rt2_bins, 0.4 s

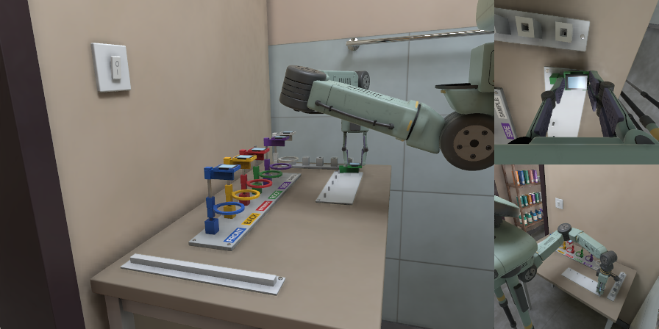R 505 -372 54, 0 0 -100, -99 -17 0, 41. Base. Camera 313 834 324, 42 -88 -22, -90 -42 -5

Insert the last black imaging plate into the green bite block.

0 128 128 131 128 128 128 144 128 128 128
